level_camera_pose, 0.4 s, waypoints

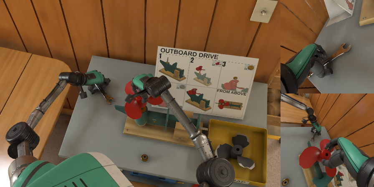R -5 1155 690, 0 100 -1, -46 1 89, 38, tips 15 20 124, 24 74 125, 6 72 125, -10 43 56, -22 41 51. L -196 1415 882, 13 99 7, -85 14 -50, 15, tips 18 -26 106, 17 -68 108, 7 -43 74, -10 -40 66, -22 -39 60. Base. Camera 1417, 0 86 52, 100 1 0
R499789423500600499454501589038t500500500i500500500m500500500r500500500l500500500 L451854471513599507415514450015t500500500i500500500m500500500r500500500l500500500 B500500500

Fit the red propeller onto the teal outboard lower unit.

R499791423500600499454501589023t503520495i499489498m500491498 L451854470513599507415514449015i501500500l500499499
